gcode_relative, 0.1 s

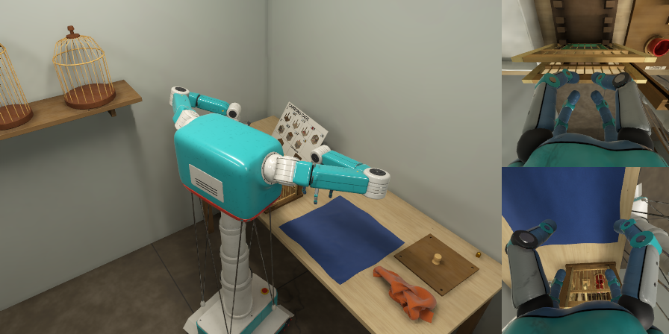R 287 -269 235, 1 -1 -100, -43 90 -1, 100, tips 0 -57 123, 56 0 123, 0 56 123, -56 0 123. L 376 324 208, 1 0 -100, 50 -87 0, 28, tips 0 21 123, 21 0 123, 0 -20 123, -21 0 123. Base. Camera -884 -936 1353, 60 55 -59, 66 -75 -2

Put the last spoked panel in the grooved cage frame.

T1 G91 G1 X0.0 Y0.0 Z0.0 A0.0 B0.0 C0.0 S99.8
T2 G91 G1 X-0.4 Y0.1 Z-1.0 A0.0 B0.0 C0.0 S28.0
